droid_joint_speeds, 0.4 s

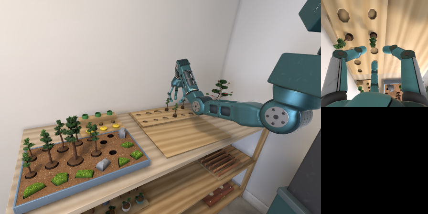R joints -20 67 69 -20 -100 -158, 654 170 150, 0 0 -100, -98 20 0, 46, tips 0 -31 152, 27 16 152, -27 16 153. Torso joints 542. Base. Camera -278 468 477, 91 -19 -37, -17 -98 10

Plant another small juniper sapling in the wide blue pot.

[0.06, 0.02, -0.09, 0.01, 0.06, 0.02, 0.68, 0.000, 0.000, 0.000, 0.000, 0.000, 0.000, 0.000, 0.000, 0.000, 0.000, 0.000, 0.000, 0.000]
